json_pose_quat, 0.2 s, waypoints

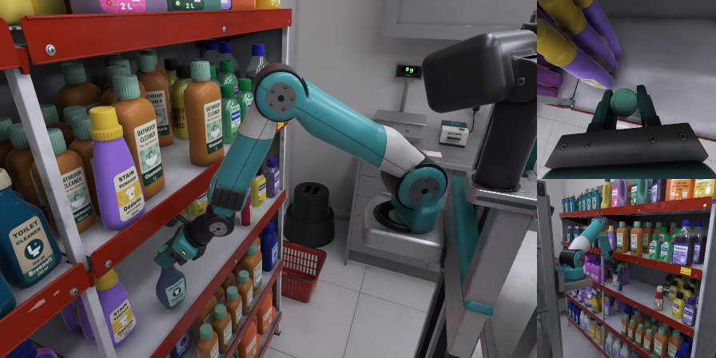R 749 124 176, 73 23 -65, 30 -95 0, 32. Camera 259 630 730, 35 -82 -46, -92 -40 1
{"arm": {"position": [0.749, 0.124, 0.176], "rotation": [0.064, -0.897, -0.139, -0.415], "gripper": 0.032}}

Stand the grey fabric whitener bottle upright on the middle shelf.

{"arm": {"position": [0.760, 0.127, 0.168], "gripper": 0.024}}
